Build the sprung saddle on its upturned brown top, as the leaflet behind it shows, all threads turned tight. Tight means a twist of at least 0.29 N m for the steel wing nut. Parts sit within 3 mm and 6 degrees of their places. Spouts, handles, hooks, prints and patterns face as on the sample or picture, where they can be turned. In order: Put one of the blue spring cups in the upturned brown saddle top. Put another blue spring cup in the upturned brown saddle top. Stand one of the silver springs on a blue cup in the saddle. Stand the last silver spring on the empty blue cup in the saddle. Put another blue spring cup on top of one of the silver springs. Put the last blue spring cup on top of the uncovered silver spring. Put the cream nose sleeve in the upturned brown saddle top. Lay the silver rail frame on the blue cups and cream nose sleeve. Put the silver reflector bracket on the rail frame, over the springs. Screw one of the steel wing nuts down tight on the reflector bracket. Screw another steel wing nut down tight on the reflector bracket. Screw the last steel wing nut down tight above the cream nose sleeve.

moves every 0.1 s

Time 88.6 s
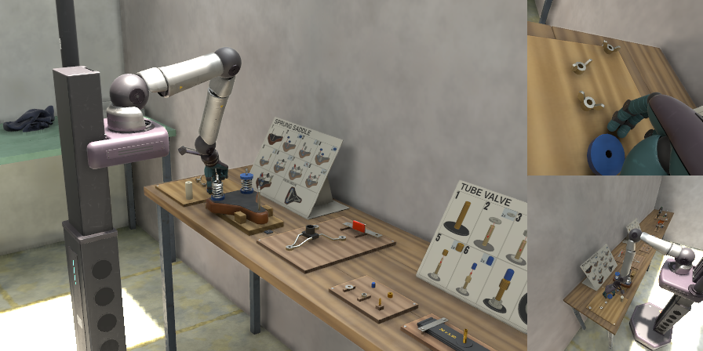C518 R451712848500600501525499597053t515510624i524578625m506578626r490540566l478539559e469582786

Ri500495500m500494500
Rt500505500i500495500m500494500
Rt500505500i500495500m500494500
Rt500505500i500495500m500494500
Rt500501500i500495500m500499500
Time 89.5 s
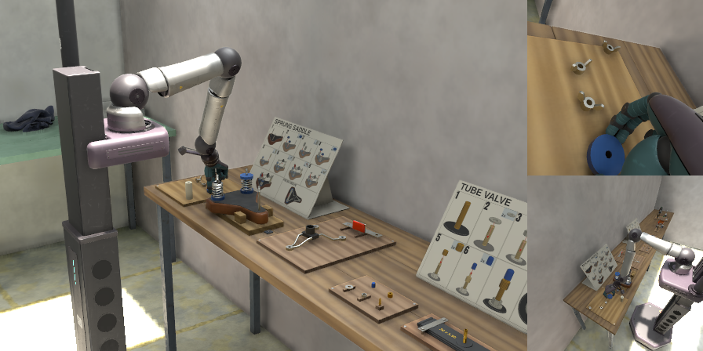C518 R451712848500600501525499597043t515512624i524570625m506570625r490540565l479539558e469582786

Rr500500497
Rr500500497l500500498
Rl500501498
Rr500500497l500501498
hold
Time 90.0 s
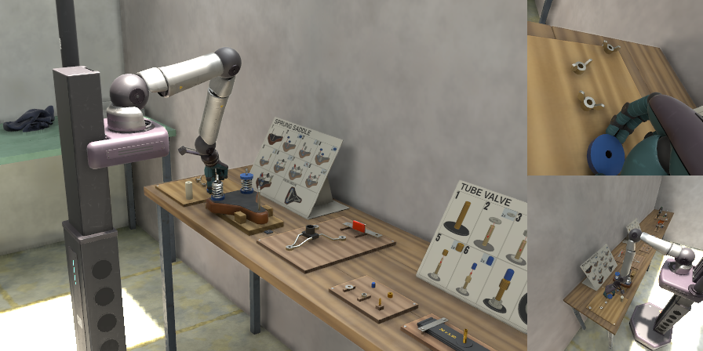C518 R451712848500600501525499597043t515513624i523570625m506570625r490540561l479540555e469582786

hold
R500502499r500501499l500501499
R500503499
R500502499
R500498499i500497500r500501499
R500489498501499500500
R500477495501498500500
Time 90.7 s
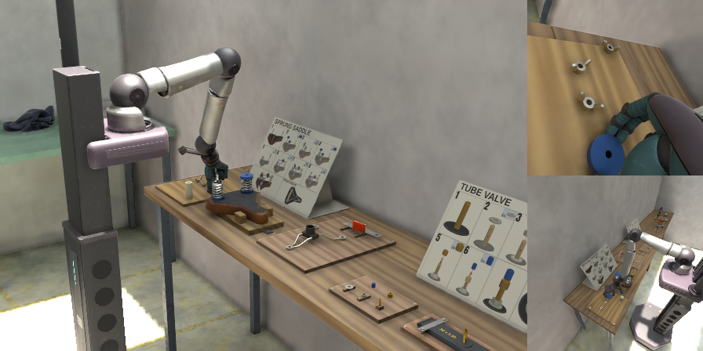C518 R451711848500600501525499597042t515513624i524570626m506570625r490541558l478541553e469581786

R501463486501497500500
R503454476500495500500
R505452465500494500500
R507453457500494500500
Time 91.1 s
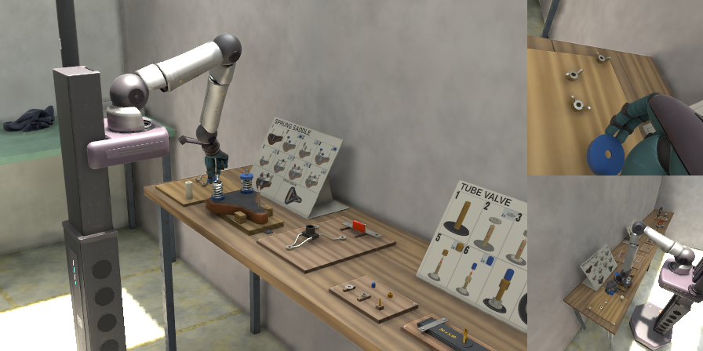C518 R452698842500600502520498598042t515513624i524570626m506570625r490541558l478541553e470568778

R508457450500494500500e510461442
R508459447500493500500
R508463444500493500500
R509465443500493500500
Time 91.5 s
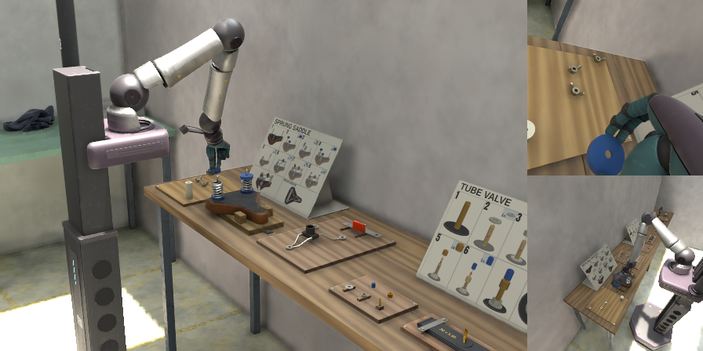C518 R455684825500600502512498599042t515513624i524570626m506570625r490541558l478541553e473555758

R509469441500494501500
R509471441500494501500
R509477441500494501500
R508484446499494500500
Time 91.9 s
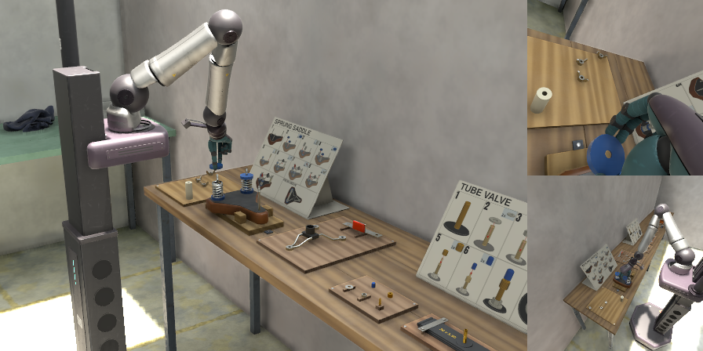C518 R458674805500600502505498600042t515513624i524570626m506570625r490541558l478541553e472548731

R506499460499495500500
R503510477
R501513491
hold
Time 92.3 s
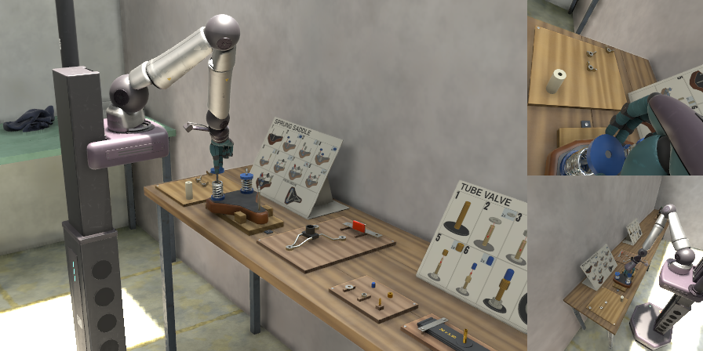C518 R460675795500600502501498600042t515513624i524570626m506570625r490541558l478541553e472551717

hold
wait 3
R499500500
hold
R499500501
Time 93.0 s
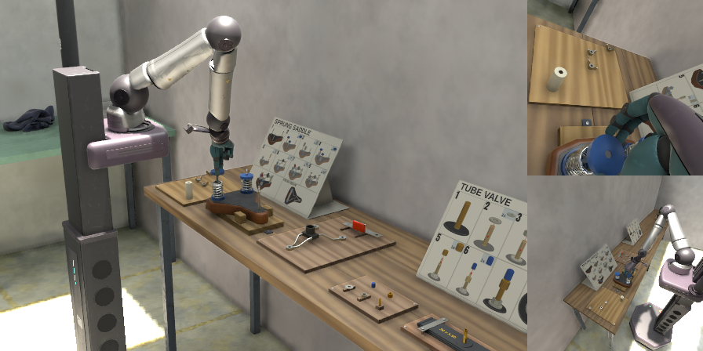C518 R460676795500600501501499600042t515513624i524570626m506570625r490541558l478541553e472552718

hold
R499500500
hold
hold
R498502499500500501500
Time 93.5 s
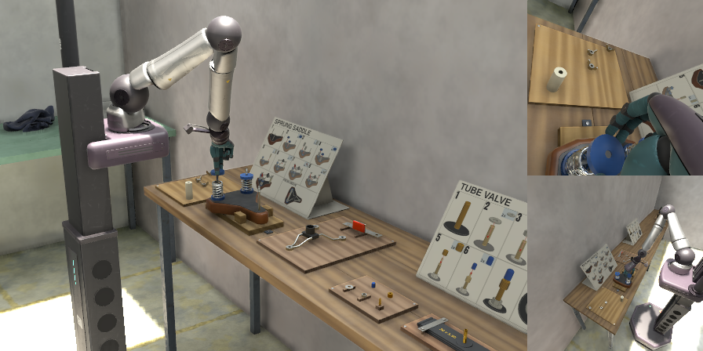C518 R460676795500600501501499600042t515513624i524570626m506570625r490541558l478541553e472552718

R498505500501500502500
R498507500
R499507500
R499507499500500501500
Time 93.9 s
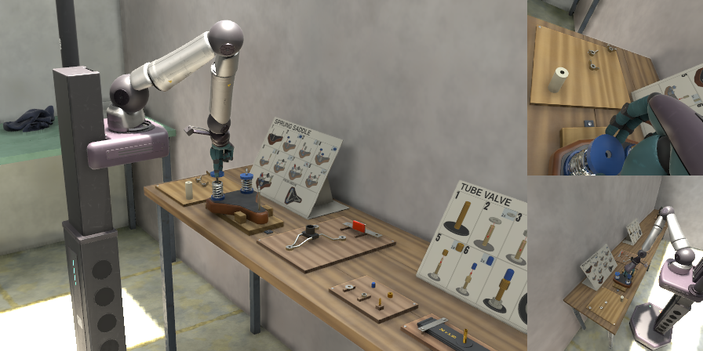C518 R459678795498600502501498600042t515513624i524570626m506570625r490541558l478541553e474555717

R499507499
R499509499
R499511499
R499511499
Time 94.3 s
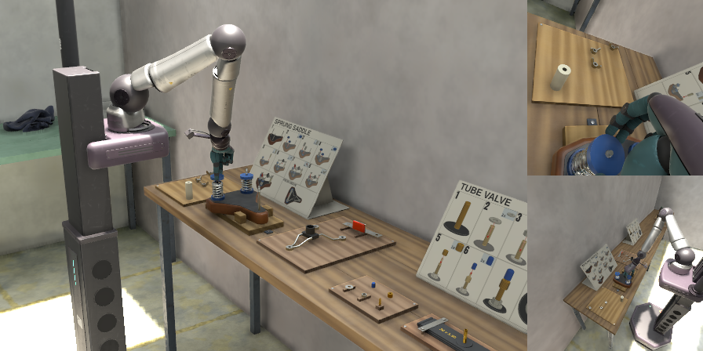C518 R459681795497600502501498600042t515513624i524570626m506570625r490541558l478541553e476558717

R499510499
R499508500
R499507500
R499506499
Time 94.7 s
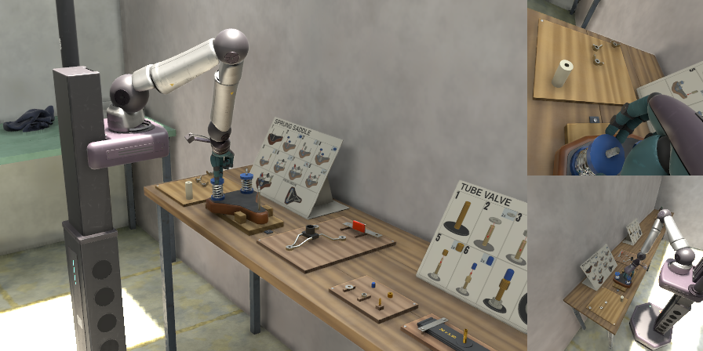C518 R459684795497600502501498600042t515513624i524570626m506570625r490541558l478541553e477561718

R499505499
R499503499
hold
hold
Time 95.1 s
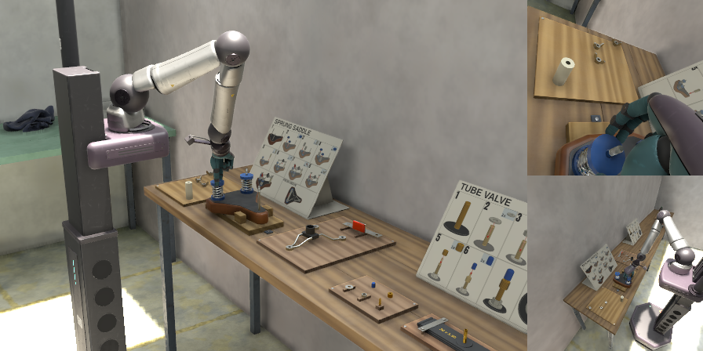C518 R459686795497600502501498600043t515513624i524570626m506570626r490541558l478541553e478562719

Rt501506500m500498500
Rt500502500i500499500m500499500
R499498500t500499500i500501500m500501500
R499496500t500497500i500503500m500503500
R499488500t500495500i500505500m500505500
R499479500500499499500t500492500i500513500m500514500r500499503l500499502
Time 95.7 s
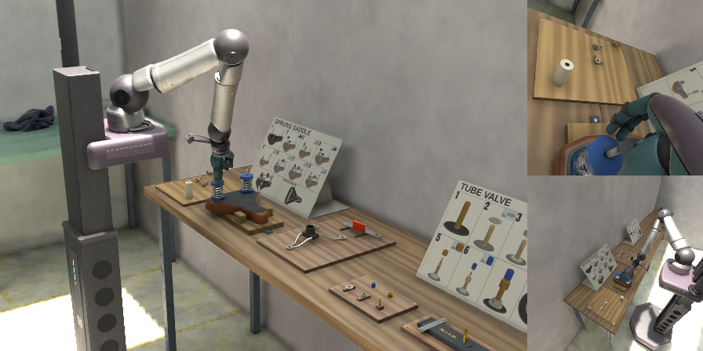C518 R459684795497600502501498600051t515509624i524575626m506575626r490541558l478541553e477561719

R494469505500493497500t500497500m500511500r500499504l500498503
R486464512500486493500t500501500m500507499r500500504l500499502
R472472527501475488500t500503500r500500504l500500502
R459485540503466484500t500503500r500500502
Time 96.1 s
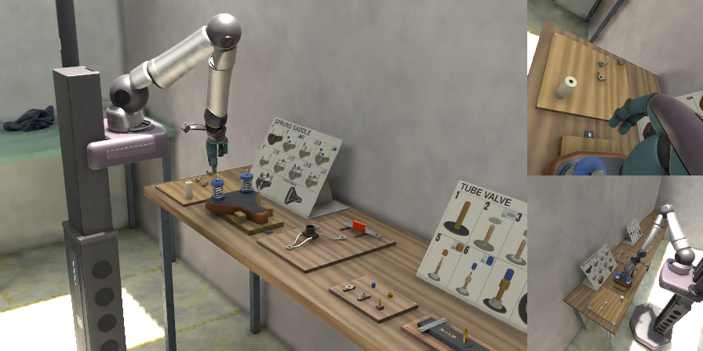C518 R454673800506600503482498598061t515508624i524585626m506584625r490541564l478540556e472550722

R451500548506460482500r500500502l500500502
R449509549508457482500r500500502
R451519546510457482500l500500502e508523569
R455527542512458483500l501499502e511536562
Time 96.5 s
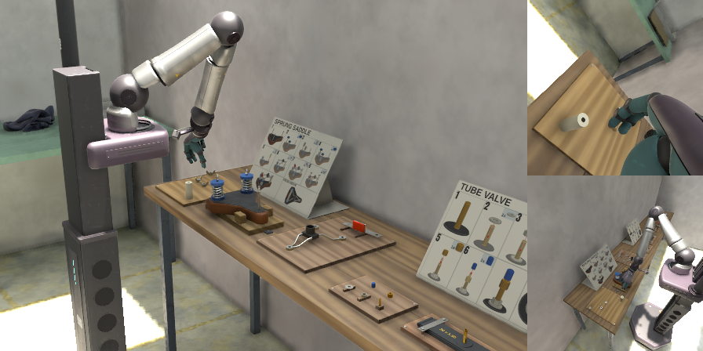C518 R438677818522596519437499578060t515509624i524585626m507584625r490541566l478540558e473551746

R464535533513462486500e517550544
R474540523512466489500e521558525
R485537512509476494500e520555508
R493530504506486497500e515544501
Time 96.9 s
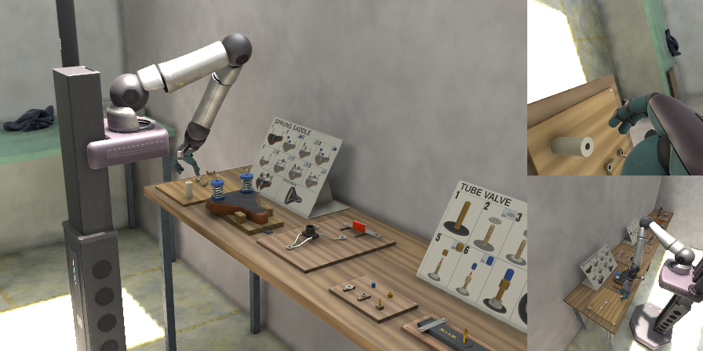C518 R430689826523589539413500550060t515509624i524585626m507584625r490541566l479539559e479568759

R498518500503494499500e508526499
R499509499e504513499
Re502505498
hold
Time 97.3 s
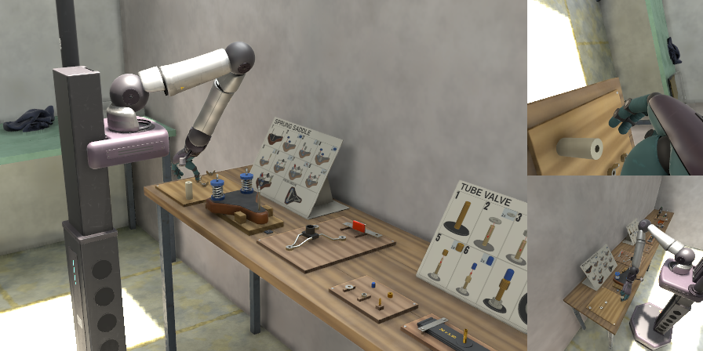C518 R430693827522588542412500547060t515509624i524585626m507584625r490541566l479539559e481574759

hold
hold
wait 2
R500499498
hold
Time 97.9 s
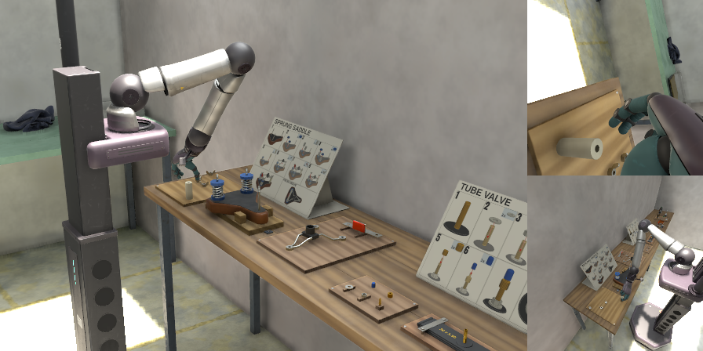C518 R430693827522588541412500547060t515509624i524585626m507584625r490541566l479539559e481574758

hold
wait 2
R498502499t500505500i500496500m500495500
R498505500
R498507500t500505500i500496500m500495500
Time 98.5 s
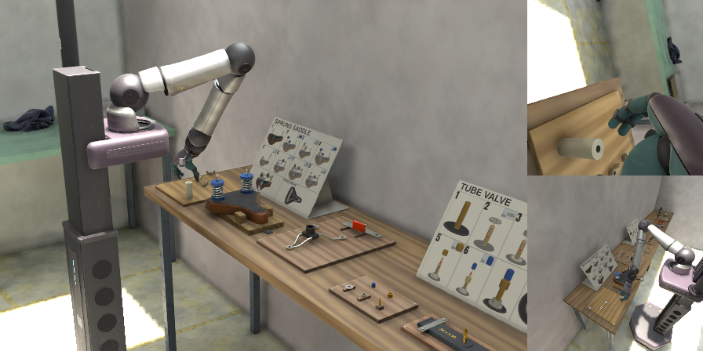C518 R429693826522588541412500547054t515513624i524582626m506581625r490541566l479539559e481575759

R499508500t500504500i500495500m500495500
R499509499t500504500i500495500m500495500
R499510499t500504500i500494500m500495500
R499511499t500504500i500494500m500495500
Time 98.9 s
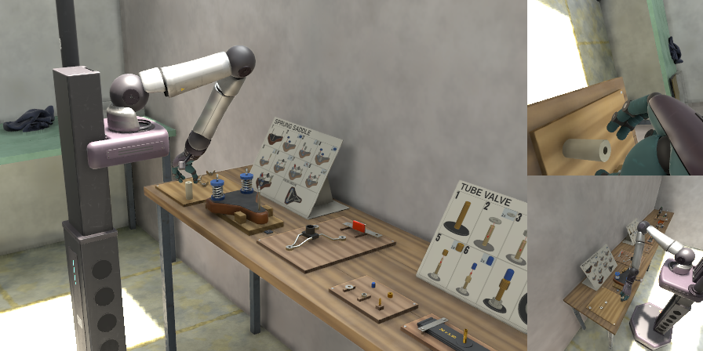C518 R429697827522588541412500547043t515517624i524576626m506575625r490541566l479539559e481578760

R500512499t500504500i500494500m500495500
R499510498t500504500i500494500m500495500
R500507499t500504500i500494500m500495500
R500504499t500504500i500493500m500495500
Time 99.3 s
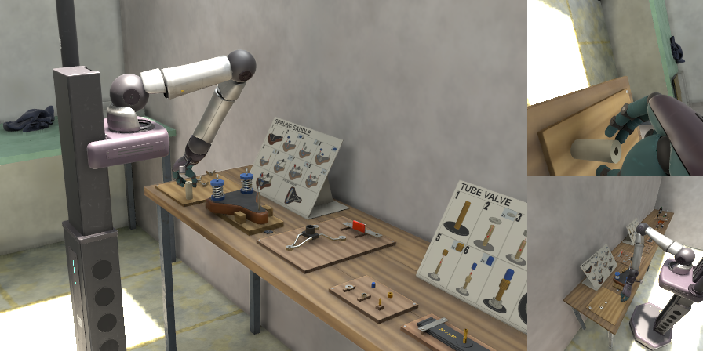C518 R429700827522588541412500547032t515522624i524568626m506568625r490541566l479539559e482581761

R500503499t500504500i500493500m500495500
R499502499t500505500i500493499m500495500
Rt500505500i500493499m500495500
Rt500501500i500498500m500495500
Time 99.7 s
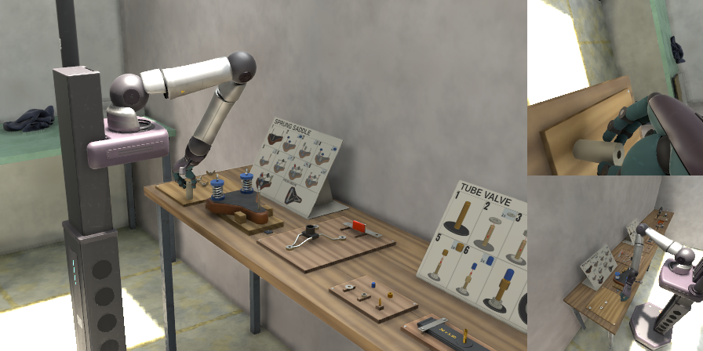C518 R429701827522588541412500547021t515526625i524561626m506562625r490541566l479539559e482582761

Rm500498500
Rt501506499i499497499m500499499
Rt501512497i499495498m500498498r500500497l500501498
Rt501510498i499496499m500498499l501500497
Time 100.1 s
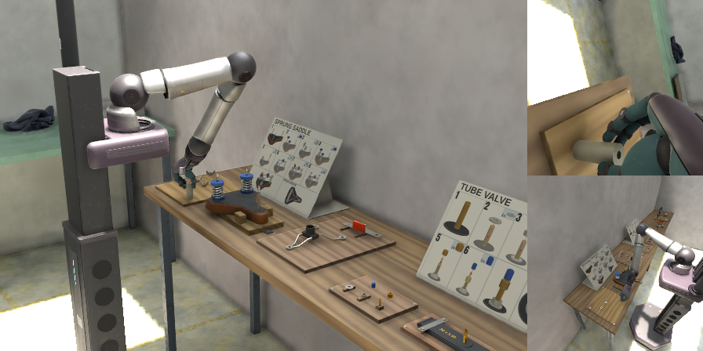C518 R429701827522588541412500547020t515526625i524561626m506562625r490541566l479539559e482582761

Ri499495499m500496499l501500497
R499493499500501500500r500500497l501500498
R500482498500502500500i499494498l500500498
R502467496500505500500
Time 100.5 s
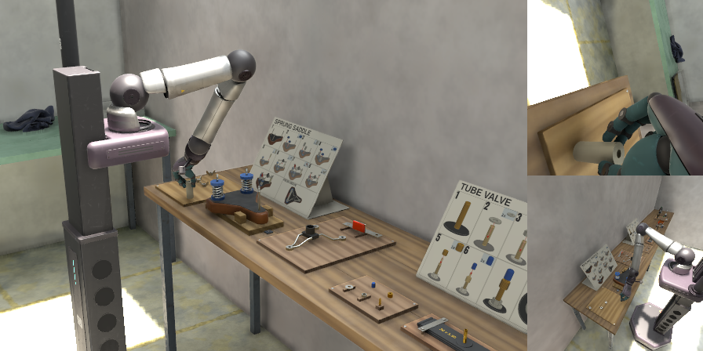C518 R429699827522588541412500548019t515527624i524561626m507562625r491540561l479539556e481580762

R506453493500508499500r499500497l500501498
R513445487500511499500
R520443480500513499500e485440463
R528447472500514500500t501509498r500501498l500501499
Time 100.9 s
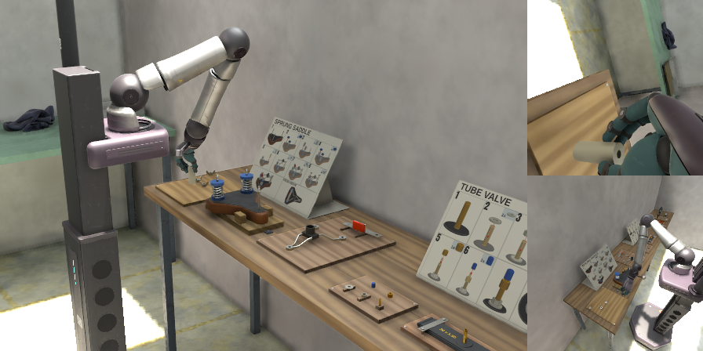C518 R433683823527588538418501557019t515527624i524560626m507561625r490540559l479540554e477561756

R535452465500514500500t501510498l500501498
R540459461500514499500t501511498i499494498m499495498
R543465458499514499500r500501498l500501499
R544471456499515499500l500501499
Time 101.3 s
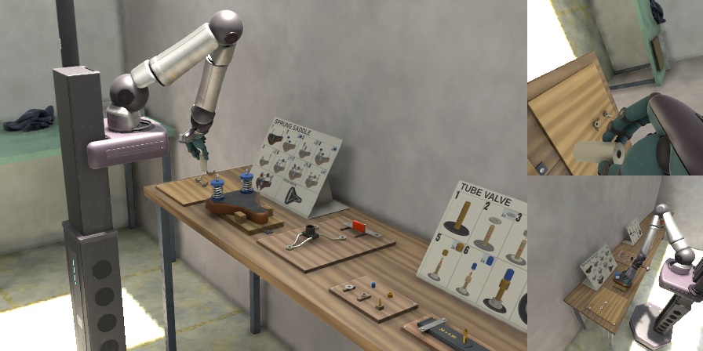C518 R446668811534588533428501570019t515527625i525560626m506561625r490541557l478541552e472548731

R547476455499515500500t501511497r500501499
R548481454499515500500r500501499
R550485454500514500500
R550488453500514499500
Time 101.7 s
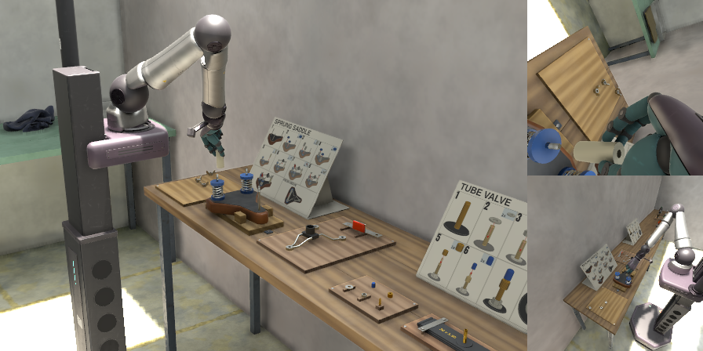C518 R462661796538589526441502581019t515527624i525560626m506561625r490543556l478542551e465551699

R550490452500514499500
R550493452499515499500
R550497453499515500500
R548501454499514500500
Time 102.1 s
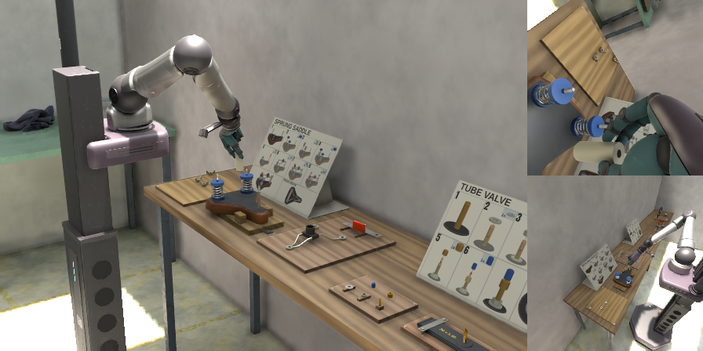C518 R480658779543588519456502590019t515527624i525560626m506561625r490543556l478542551e453561676

R546506457499513500500
R537512465499511499500
R524519477499508500500
R512519488
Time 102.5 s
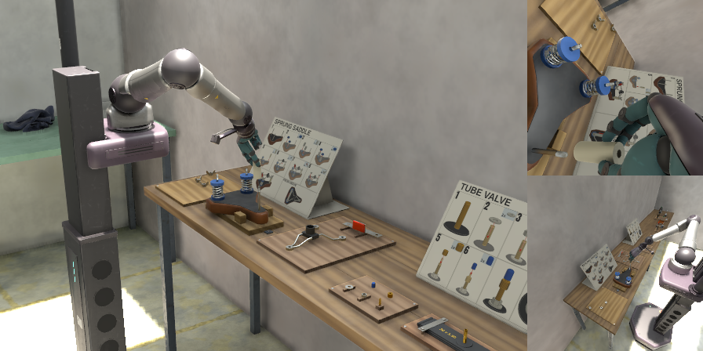C518 R494662767545589512468503595019t515527624i525560626m506561625r490543556l478542551e448568668

R504512496500502500500
hold
hold
R498500500
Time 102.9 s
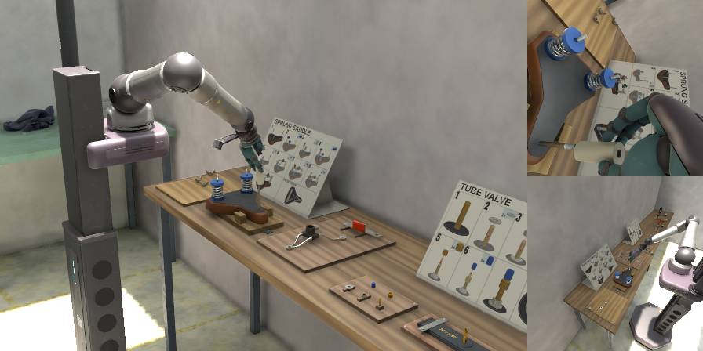C518 R495665765545589511470503595019t515527624i525560626m506561625r490543556l478542551e448570668

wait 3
R499499501
R499499502
hold
hold
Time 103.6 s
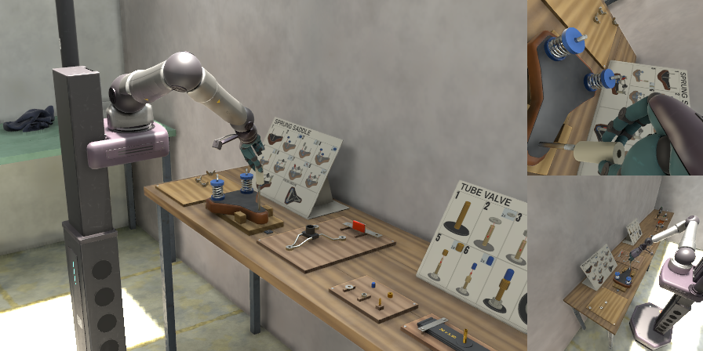C518 R495665766545589511470503595019t515527624i525560626m506561625r490543556l478542551e449569669

hold
R498501500500500502500
R498503501500500504500
R498504501500500504500
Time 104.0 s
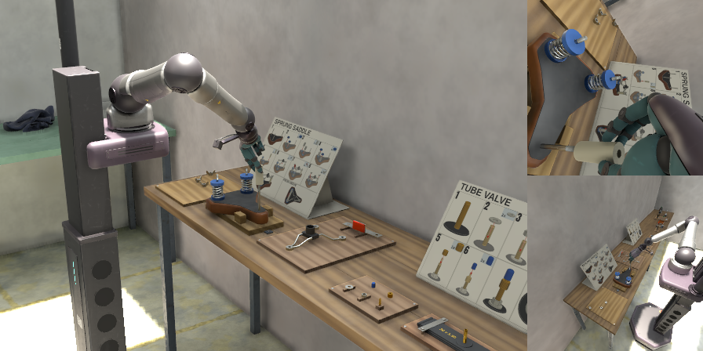C518 R495666766543590511470502595019t515527624i525560626m506561625r490543556l478542551e449570668

R498505501
R499506500
R499508500
R499511500
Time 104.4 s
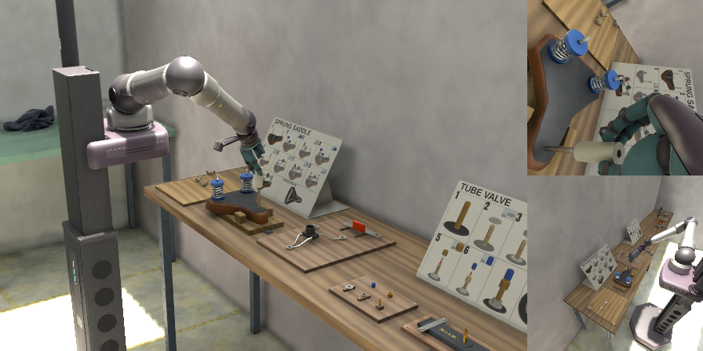C518 R494668766541590511470502595019t515527624i525560626m506561625r490543556l478542551e450572669

R499515500t500510498i498493498
R499520500
R499525500
R499528501499500500500
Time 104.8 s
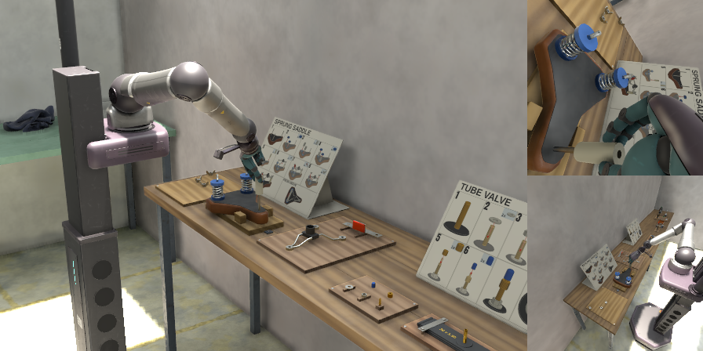C518 R494675766541590511470502595019t514527625i524560626m506561625r490543556l478542551e453576669

R499529501
R499529500
R498527500500500500500
R499522500
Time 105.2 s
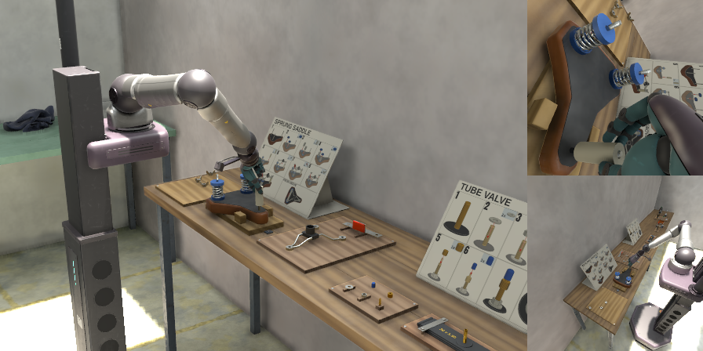C518 R495685766541591511470502595019t514527625i524560626m506561625r490543556l478542551e457581671

R498516500
R499511500
R499506500
R499503500
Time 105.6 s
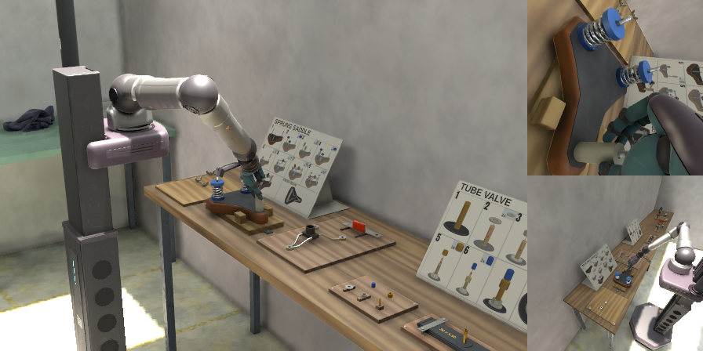C518 R495689766541591511470502595019t514527625i524560626m506561625r490543556l478542551e458584672

hold
hold
R499499500t501506499i499497499m500497499
Rt501500500i500501500m500500501
R499498501t500498500i500502500m500502500
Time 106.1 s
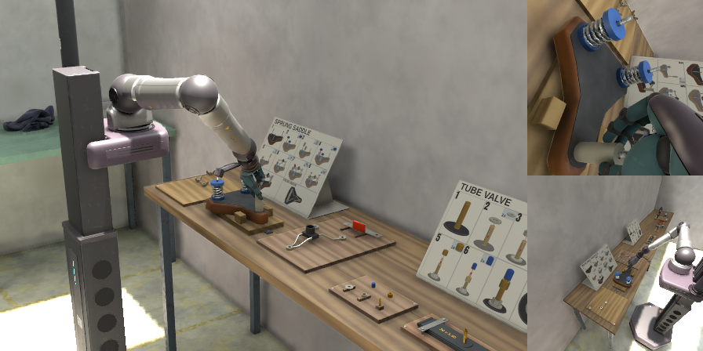C518 R494689766541591511470502595020t514526625i524561626m506562626r490543556l478542551e458585672

R499496501t500496500i500504500m500504500
R499487501t500491499i500513499m500512499r500499502l500499501
R500475500500501500500t501487500i500518500m500517500r500497503l501498505
R502459498500507500500t501492500i500514500m500513500r500498506l500499503
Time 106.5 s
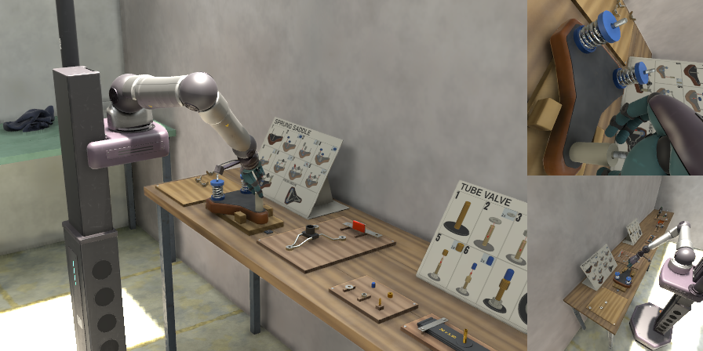C518 R494685766541591511470502595041t514517624i524573625m506573625r490541558l478541552e457582672

R506450494500514501500r500499504l501499505
R521455482500523501500l500499504
R536470469500530502500r500500502
R548493459501534502500r500500502l500499502
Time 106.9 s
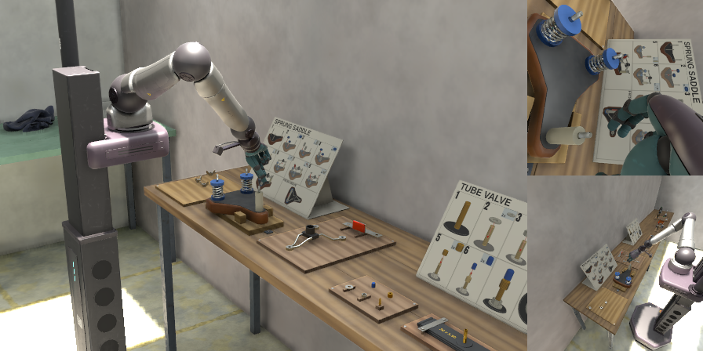C518 R500671761541591501492502600051t515514625i524580626m506580625r490540562l478539558e454562676

R553512456501535502500r500500502
R553528455501536502500r500500502l501500501
R552536457501536502500r500500502
R550542458501536501500r500500502
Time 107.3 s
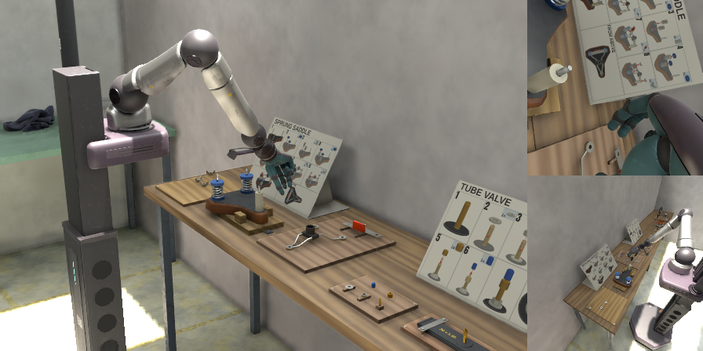C518 R518678746535593487533501594051t515514625i524580626m506580625r490540565l479539559e460557686

R547545460501535501500
R541547464501533500500
R534545470500529500500e532530533
R522540480500521500500e525530524
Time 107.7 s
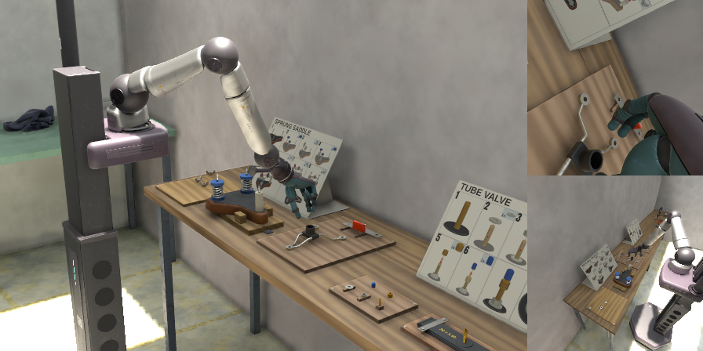C518 R533693733527593477567500575051t515514625i524580626m506580625r490540566l479539559e472565698

R511533489500513500500
R502521496
R499511499
hold
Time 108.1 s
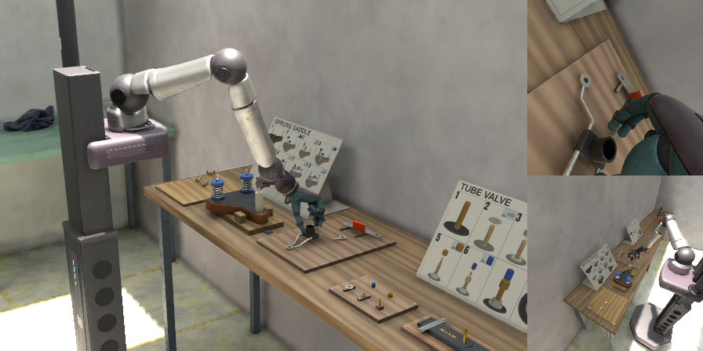C518 R536702730524594474575500566051t515514625i524580626m506580625r490540566l479539559e476572701

hold
hold
R498505501t500505500i500495500m500495500
R497510502
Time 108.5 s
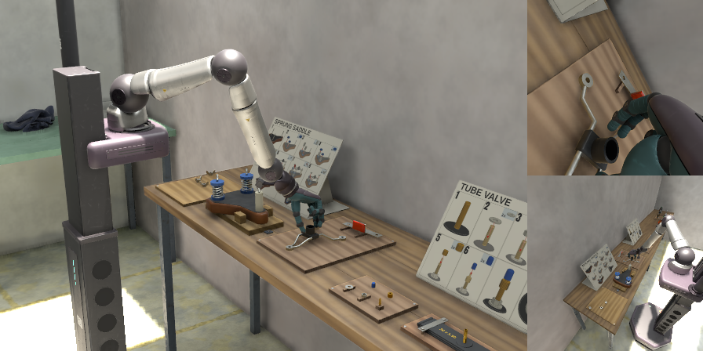C518 R536703730524594474575500567046t515516625i524577626m506577625r490540566l479539559e476572702

R497516502t500505500i500495500m500495500
R498518501t500504500i500494500m500495500
R499517500t500504500i500494500m501495500
R499512500t500504500i500494500m501495500
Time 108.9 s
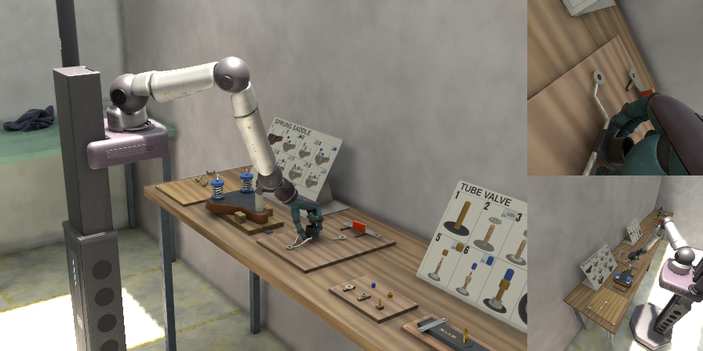C518 R536709730524594474575500567034t515521625i524570626m506571625r490540566l479539559e478577702

R499507500t500505500i500494500m500495500
Rt500505500i500494500m500495500
Rt500505500i500494500m500494500
Rt500502500i500498500m500499500
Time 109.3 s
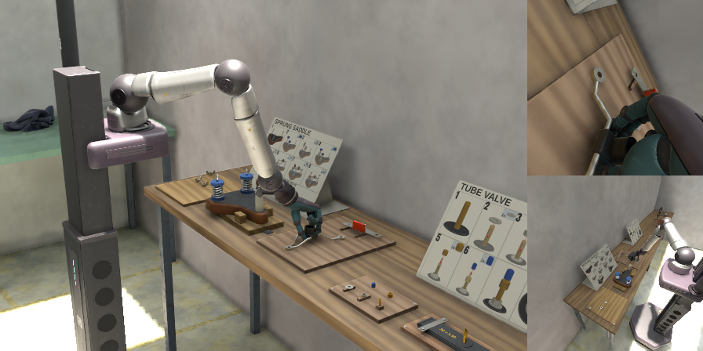C518 R536710730524594474575500567027t515524625i524565626m507566626r490540566l479539559e478579702

Rt501508498i500497499m500497499r500500499
Rt502514496i499495498m499495497r500500497l500500498
Rt502518495i499492497m499493497
Rt501512497i499495498m500495498r500500497l501500497
